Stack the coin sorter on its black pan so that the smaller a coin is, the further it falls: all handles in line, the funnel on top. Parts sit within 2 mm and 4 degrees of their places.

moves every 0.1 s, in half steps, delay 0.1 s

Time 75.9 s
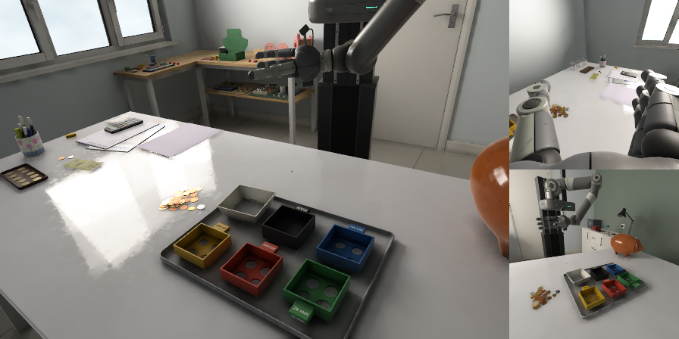C528 R500550499401507513513506599152t500408676i530590678m500590678r470590678e621463470

hold
B505500500
B517500500
B533500500
B546500500
B551500500
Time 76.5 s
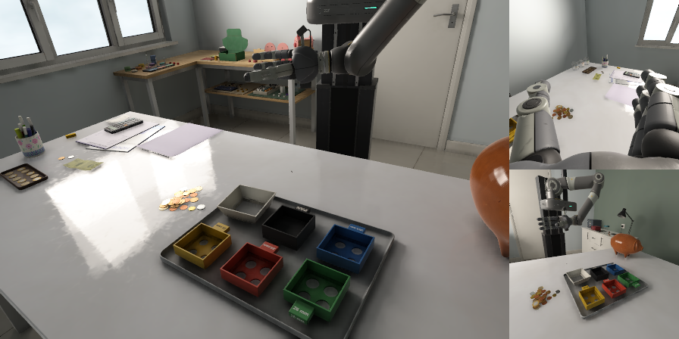C528 R496549490401507513513506599152t500408676i530590678m500590678r470590678e618463463

B550500500
B542500500
B529500500
B513500500
hold
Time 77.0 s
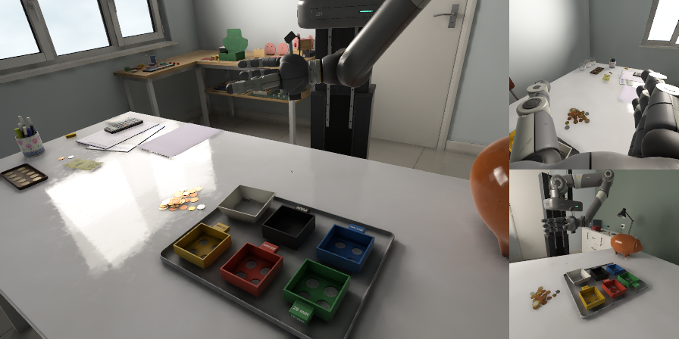C528 R487550469401507513514505599152t500408676i530590678m500590678r470590678e608463441

hold
hold
hold
hold
hold
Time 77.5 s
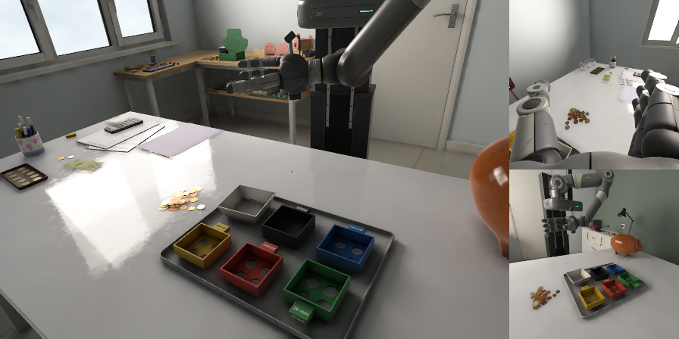C528 R488550469401507513513506599152t500408676i530590678m500590678r470590678e608463440

hold
hold
R502502499492504501500t500507500i500493500m500493500r500493500
R504506499480510504500t500512500i500488500m500488500r500488500
R505508496465516505500i500489500m500489500r500489500
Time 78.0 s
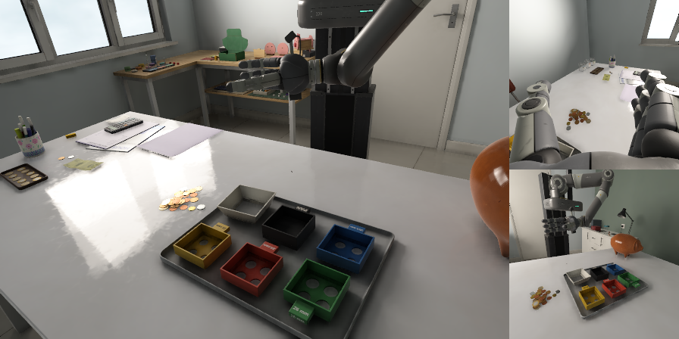C528 R488550469401507515516510598152t500411677i530586679m500586679r470586679e608463440

R506508493454522507500t500509499i500490499m500490499r500490499
R506506493446526510500t500508499i500489499m500489499r500489499
R504504494446528510500t500507500i500489500m500489500r500489500
R502504495447528512500t500507500i500488500m500488500r500488500
R502504495448528514500t500507500i500494500m500494500r500494500
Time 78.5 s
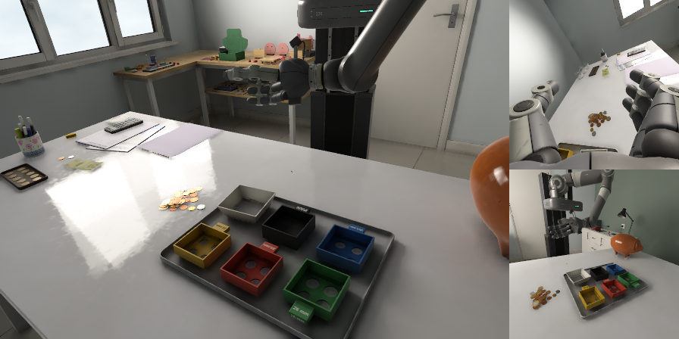C528 R490552468406509534533555577120t500425676i530568678m500569678r470569678e600458437

R502504495448530516500t500507500i500495500m500495500r500495500
R502508495450532515500t500508499
R504512494450532515500t500499500i500497500m500497500r500497500
R504514494449532518500t500509501i500492500m500492500r500492500
R505518491451530517500t500503500i500499500m500499500r500499500
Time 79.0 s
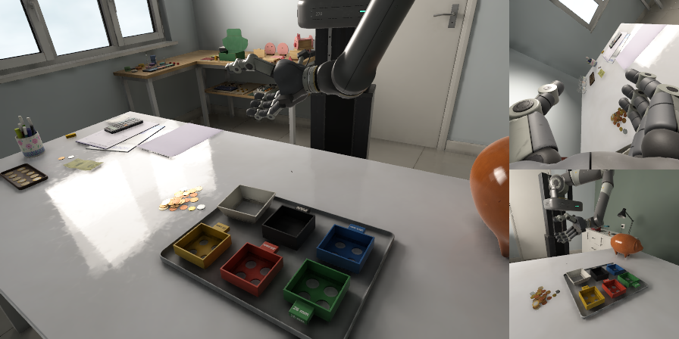C528 R491554467417517553537588529106t500432676i530562678m500562678r470562678e591453435

R506522487451530517500t500512500i500495500m500495500r500495500
R505520485450530520500t500501499i500503500m500503500r500503500
R503518481450530520500
R502516478452530519500
R501512476452532521500i500502500m500502500r500502500
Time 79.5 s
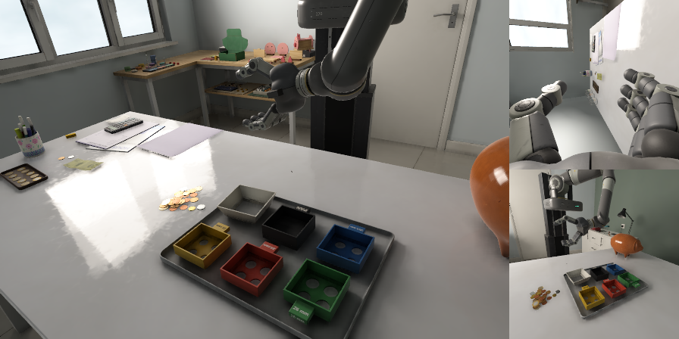C528 R493560463430531564519595475099t500438676i530560678m500560678r470560678e584451434

R498510473450532522500
R497508471450532520500
R497508471451532517500
R497508469453532516500
R496510467453534516500
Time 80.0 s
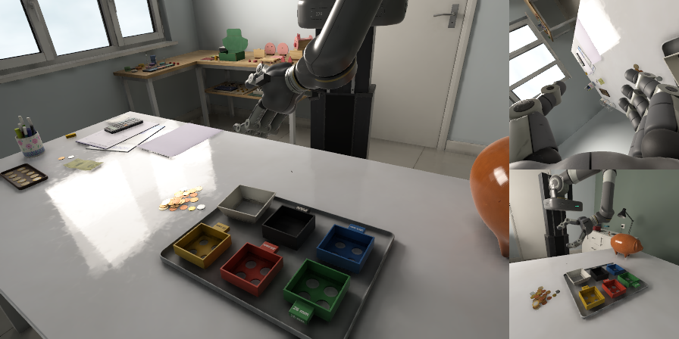C528 R493563455443550565487573433101t500437676i530561678m500561678r470561678e578445435

R496512467452534514500
R498516467451536513500
R498520467451536511500
R499522464452536508500
R501524463453538506500
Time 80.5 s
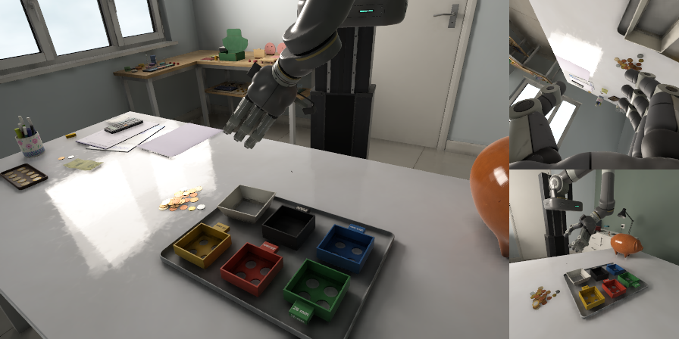C528 R492568446455571555452533419101t500437676i530561678m500561678r470561678e572439437

R502528461452540504500
R502530461451540502500
R506532459452540499500
R507532458452540497500
R506532459454540497500
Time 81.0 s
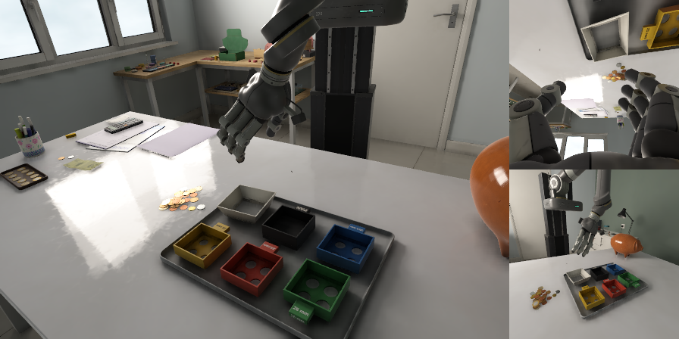C528 R493577434470590533422497437101t500437676i530561678m500561678r470561678e562433439

R507532458455542494500
R509532458454542492500
R509532458456542491500
R510528460457542489500
R510524460456540487500
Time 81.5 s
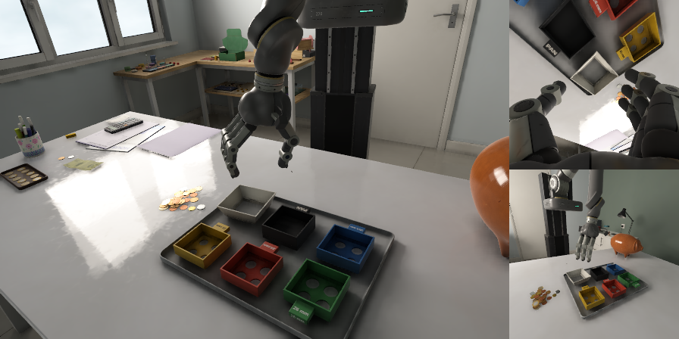C528 R496587421482598502404483479101t500437676i530561678m500561678r470561678e546429443

R508518467461536487500
R508514471465532488500
R509512473470530488500
R508510476471528488500
R506506478472524489500
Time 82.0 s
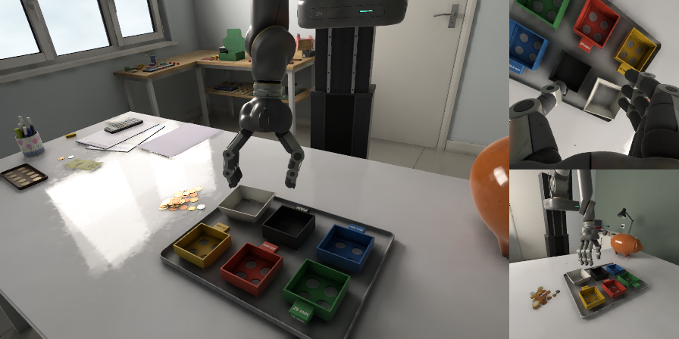C528 R498591412488596475402492517101t500437676i530561678m500561678r470561678e517429455

R505504485479516491500
R505502491487508494500
hold
hold
R503500501
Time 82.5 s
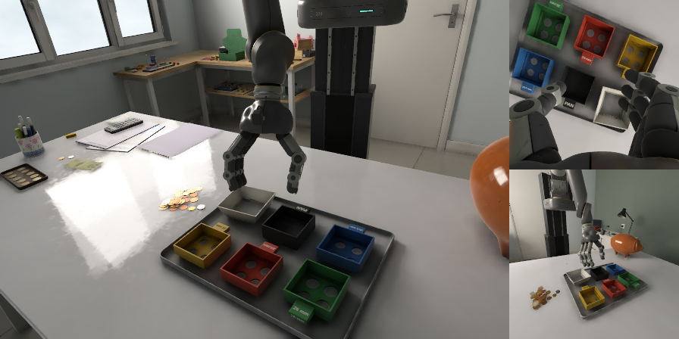C528 R498592408489593464404499529101t500437676i530561678m500561678r470561678e500434465

hold
hold
hold
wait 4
R497500499500502500500t500502500i500499500m500499500r500499500
R488504496503504501500t500510500i500491500m500491500r500491500
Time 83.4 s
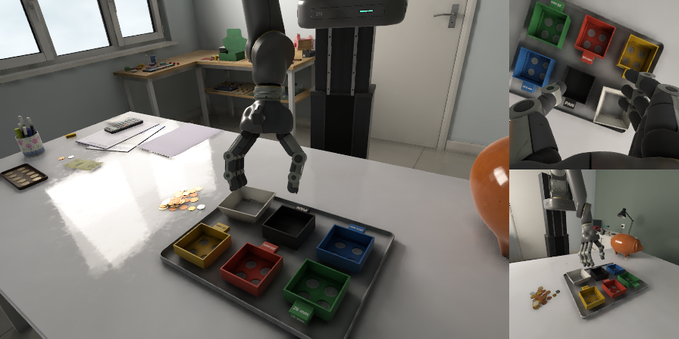C528 R498592408489593464404500529101t500437676i530561678m500561678r470561678e499434466

R474510495505506502500t500513500i500488500m500488500r500488500
R453520490508510503500t500511500i500488500m500488500r500488500
R433528488511514506500i500488500m500488500r500488500
R421532486512518508500t500504500i500488500m500488500r500488500
R416532483512520508500t500508500i500488500m500488500r500488500
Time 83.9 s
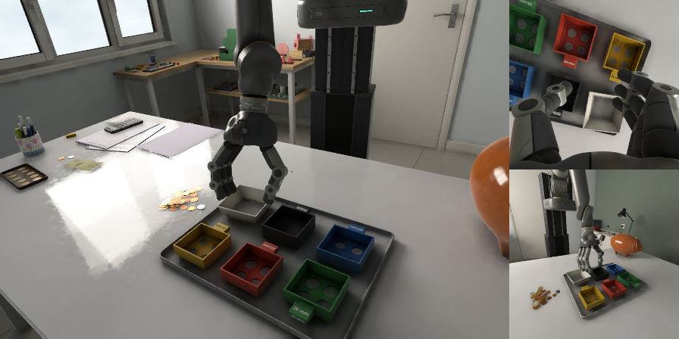C528 R486597406483594472407494537075t500448676i530547678m500547678r470547678e505437458

R414534484514520509500t500511500i500488500m500488500r500488500
R415532482514518509500t500512500i500488500m500488500r500488500
R419530480513518510500t500512500i500488500m500488500r500488500
R423528485513518510500t500512500i500488500m500488500r500488500
R435524487510516509500t500512500i500495500m500495500r500495500e549582461
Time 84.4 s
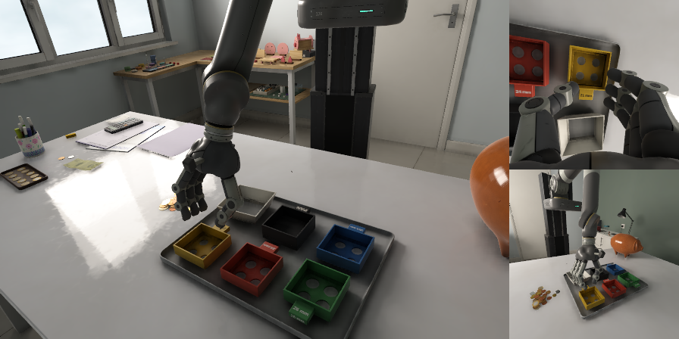C528 R462606402473595488416483552044t500462676i530529678m500529678r470529678e524454439

R451520489507512508500t500512500i500495500m500495500r500495500e530566478
R466514494506508504500t500507498i500496499m500496499r500496499e518550486
R481508497503504503500t500503500i500497500m500497500r500497500
R491502499t500505498i500497499m500497499r500497499
Rt500513496i500494498m500494498r500494498
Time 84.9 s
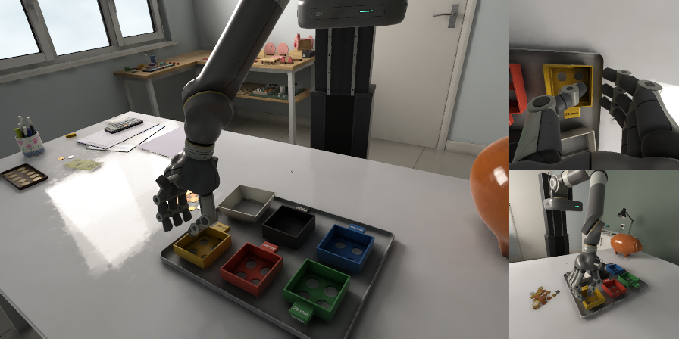C528 R452610400468595496422476558025t500473675i530522678m500522678r470522678e532470432

Rt500501500i500499500m500499500r500499500
Rt500506498i500496499m500496499r500496499
R500500500t500497502i500501501m500501501r500501501
Rt500502500i500499500m500499500r500499500
Rt500510497i500495499m500495499r500495499
Rt500499500i500500501m500500501r500500501
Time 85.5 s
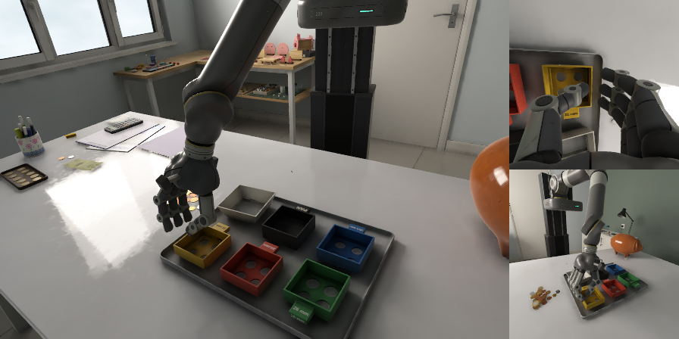C528 R452610400468595496422476558016t500479674i530519677m500519677r470519677e532470432

Rt500505498i500497499m500497499r500497499
Rt500494503i500503501m500503501r500503501
hold
Rm500503501r500503501
hold
hold
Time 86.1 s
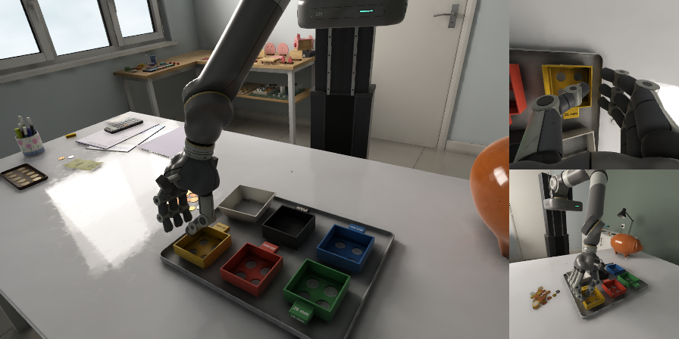C528 R452610400468595496422476558016t500479675i530519678m500519678r470519678e532470432

R498512501
R499524503
R499530503
R500528500t500504500i500497500m500497500r500497500
R500520500i500496500m500496500r500496500
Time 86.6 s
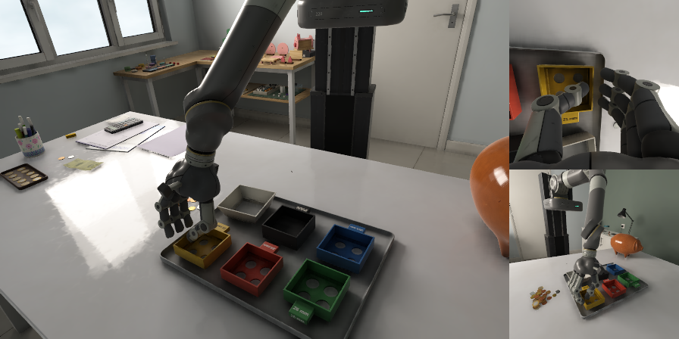C528 R452615401468595496422476558017t500478676i530519678m500519678r470519678e531474432

R500512500t500504500m500496500r500496500
Rt500504500i500496500m500496500r500496500
Rt500504500i500496500m500496500r500496500
R500500500t500504500i500496500m500496500r500496500
Rt500504500i500496500m500495500r500495500
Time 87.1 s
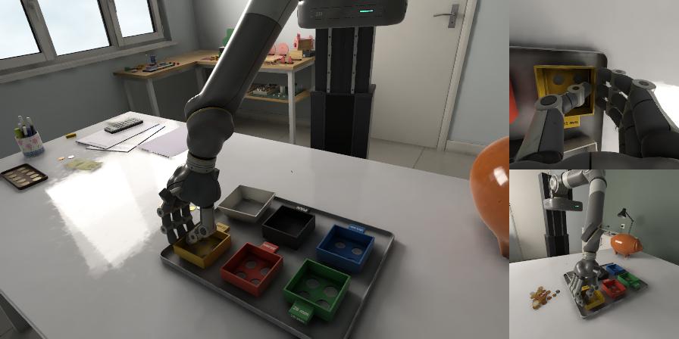C528 R452618400468595496422476558006t500484676i530513678m500513678r470513678e531477432

Rt500504500i500496500m500495500r500495500
Rt500504500i500496500m500495500r500495500
R500498500t500504498i500499499m500498499r500498499
R500490500t500514493i500494497m500493497r500494497
R501480502t500523487i500489494m500488494r500489494
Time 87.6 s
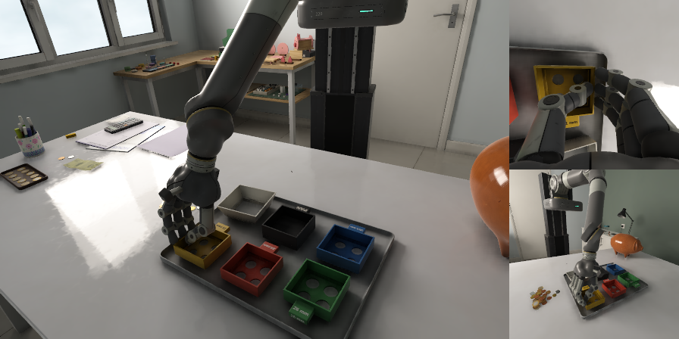C528 R452617401468595496422476558000t500487676i530510678m500510678r470509678e531477432

R509466507t500526485i500487494m500486493r500487494
R522456517t500525486i500487494
R540454530i500490496m500485493
R555462543
R567470551
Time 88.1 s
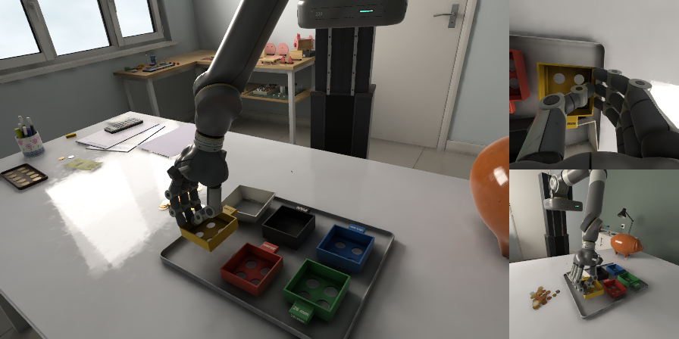C528 R458607405468595495422476558000t500489674i530506676m500509678r470507676e533464433

R575476559
R578482562
R579488564501500497500
R577492560
R572496558
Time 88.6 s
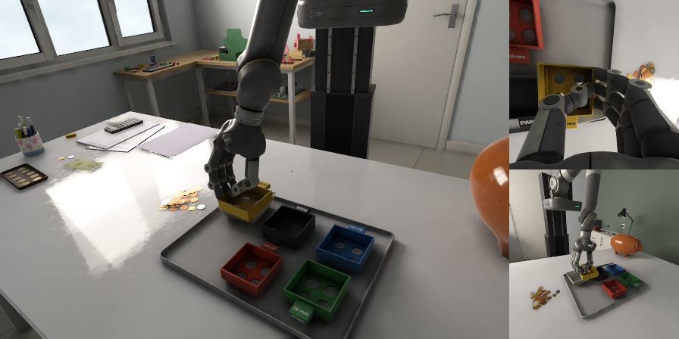C528 R479602422468595495422476558000t500489674i530506676m500509678r470507676e535445438

R562504549
R549510537
R528516523
R513516512
R504510505i500492497m500484492
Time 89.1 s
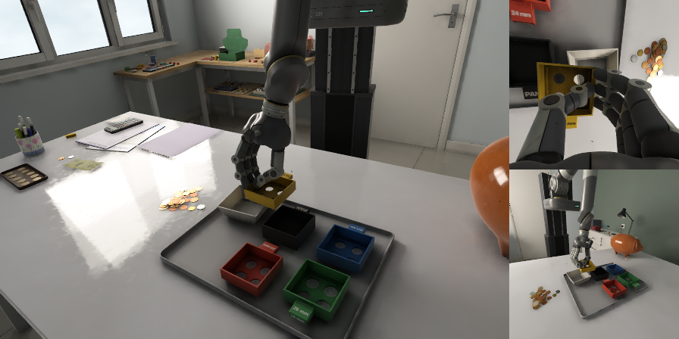C528 R492604432468595495422476558000t500489674i530506676m500509678r470507676e531440441

hold
hold
hold
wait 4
R505500490498498501500
R510502477
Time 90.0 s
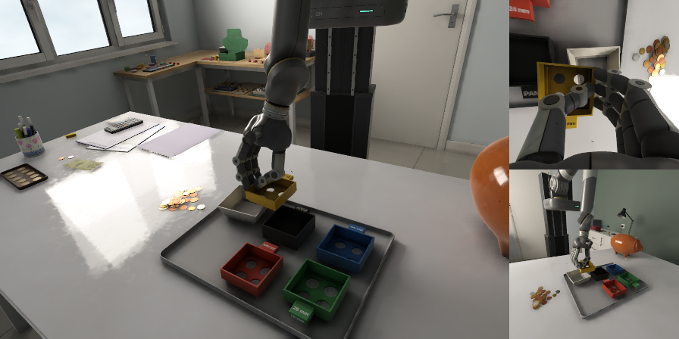C528 R493605432469595496422477558000t500489674i530506676m500509678r470507676e531441441

R517504457498496501500
R524504441497492503500
R525504439495492504500
R524504446494494502500i500493498m500483492r500490496
R519502454494494502500
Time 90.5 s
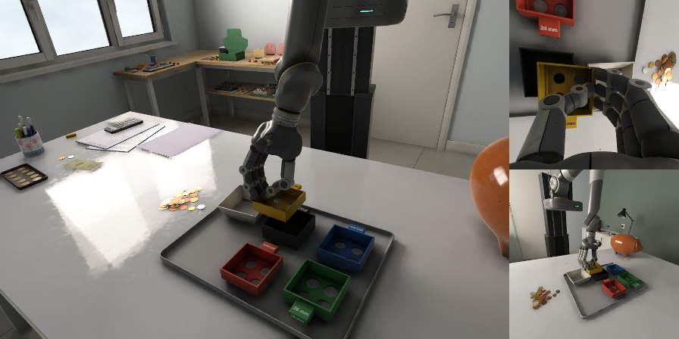C528 R498606420467594491419477554000t500489674i530506676m500509678r470507676e540444437

R514502464
R510502477498498501500
R506500487498498501500
R502500493
hold
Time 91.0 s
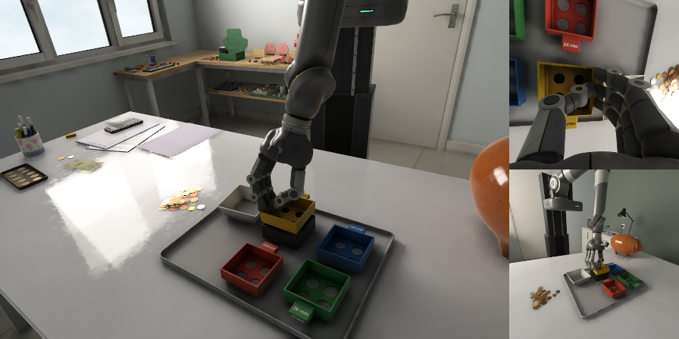C528 R501606411466593488418477552000t500489674i530506676m500509678r470507676e546446434

hold
Rm500482491
hold
R499502503498500501500
R501504502496500501500
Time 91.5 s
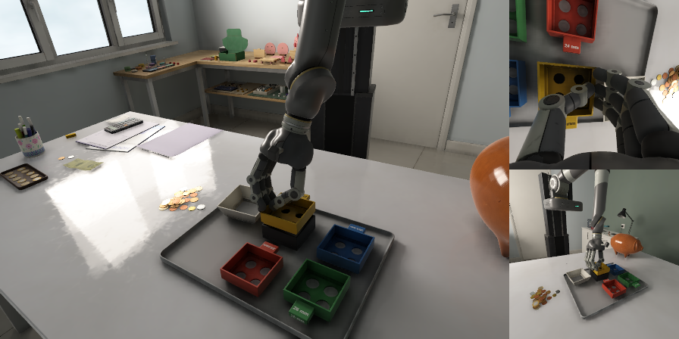C528 R501606411466593487418477552000t500489674i530506676m500509678r470507676e546446434

R501506502
R500508500
R500510500
R500510500
hold
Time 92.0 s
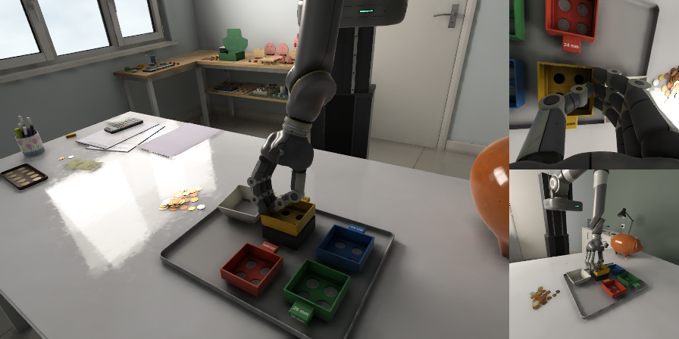C528 R501608411465593486418477552000t500489674i530506676m500509678r470507676e543448434

hold
R502500499
hold
hold
Rt500523487m500481490r500491496
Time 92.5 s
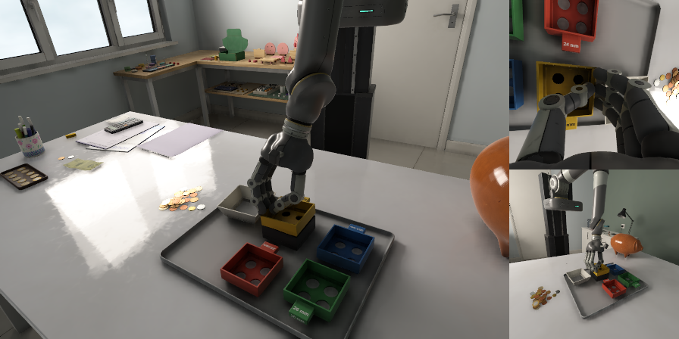C528 R501609411465593486418477552000t500490674i530507677m500510678r470506676e542448434

hold
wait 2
R502492499505500507500
R506482498511498513500e607512482
R507484495509498512500e592510488
R499494498
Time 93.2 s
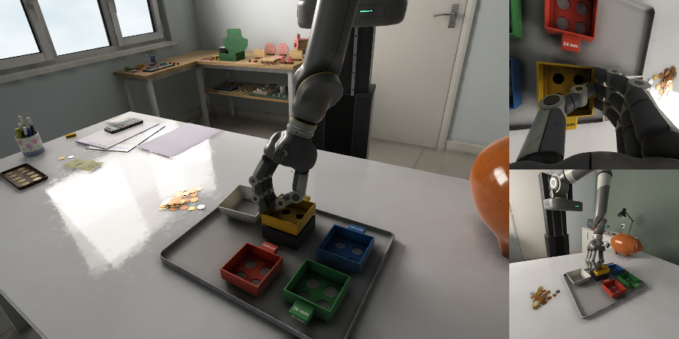C528 R502607410460591490419470550000t500490674i530507677m500510678r470506676e553449432

R493504503
R494508502
R502510499m500480489r500492497
R502510499
R500510500
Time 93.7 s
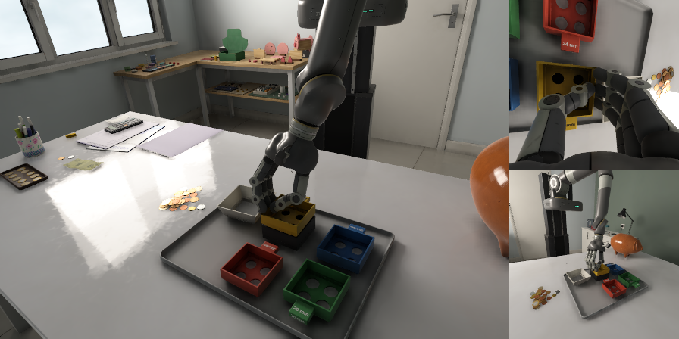C528 R502608411459591490419469550000t500490674i530507677m500510678r470506676e557451431

hold
hold
R503500501
R503502501t500518491i500495498m500485492r500494498
R503502501t500506497i500498499m500495497r500498499
Rt500499500i500501500m500501500r500501500
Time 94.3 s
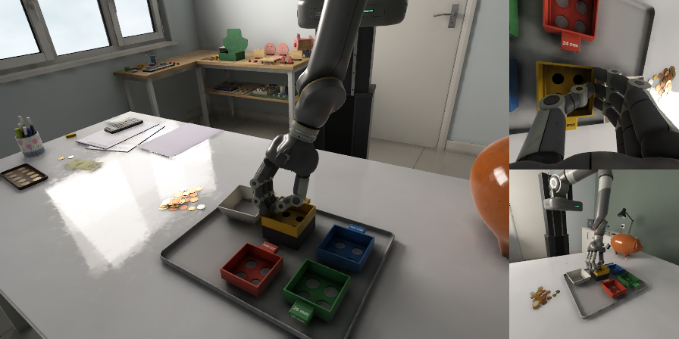C528 R502609411459591490419469551000t500490674i530507677m500510678r470507677e557452431

Rt500498500i500502500m500502500r500502500
Rt500497500i500504500m500503500r500503500
Rt500496500i500505501m500503500r500504500
Rt500490501i500512502m500508500r500509501
Rt500492501i500512502m500506500r500509501
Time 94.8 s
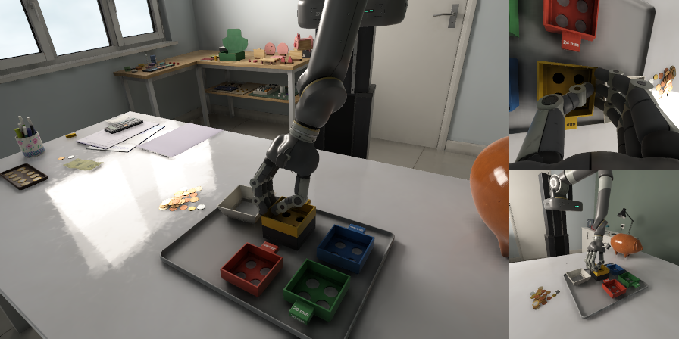C528 R502609411459591490419469550004t500486674i530510676m500514678r470510677e557452431

Ri500509501
R500500500i500503500
Rr500502500
Ri500499500
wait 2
R500486500t500491500i500508500m500509500r500509500
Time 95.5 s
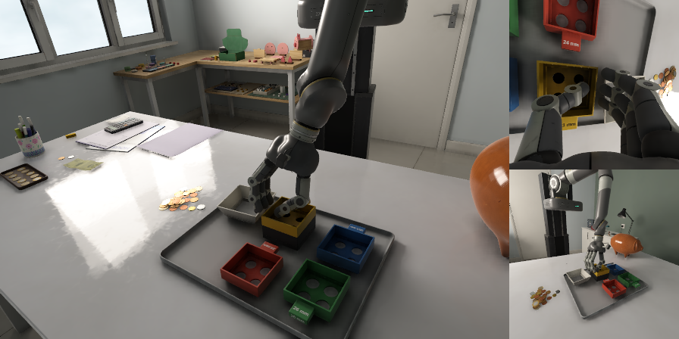C528 R502609411459591490419469550017t500479675i530520678m500519678r470519678e557452431

R500470500t500482500i500517500m500517500r500517500
R502462499t500475500i500522500m500522500r500522500
R507460495t500472500i500528500m500525500r500525500
R531468479498500501500t500473500i500526500m500526500r500526500
R552478463494500500500t500481500
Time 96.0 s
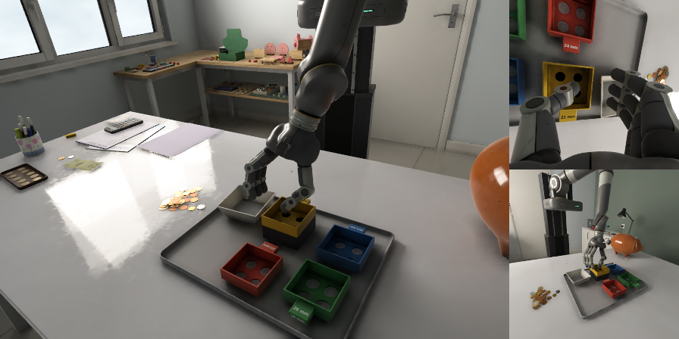C528 R503602410459591490419469550059t500458676i530541678m500540678r470540678e562446433

R561492459486500501500e519488505
R560498461477498502500e464480506
R561500457471498503500e445488502
R568504450467498502500
R577508449467498502500
